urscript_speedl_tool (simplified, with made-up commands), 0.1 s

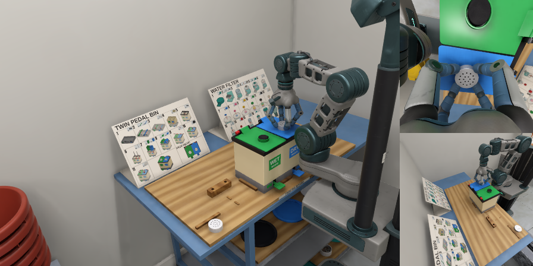R 287 676 1273, -1 100 1, -4 -1 100, 45, tips 0 -31 157, 32 0 157, 0 33 157, -32 0 156. Base. Camera 926, -5 48 88, 100 10 0

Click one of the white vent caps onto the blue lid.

speedl(in_tool([0.001, 0.000, 0.025, 0.00, 0.00, 0.00]), a=5)
rq_move(207)
set_thumb([0.000, 0.000, 0.000])
set_index([0.000, 0.000, 0.000])
set_middle([0.000, 0.000, 0.000])
set_ring([0.000, 0.000, 0.000])
set_base([0.000, 0.000, 0.00])
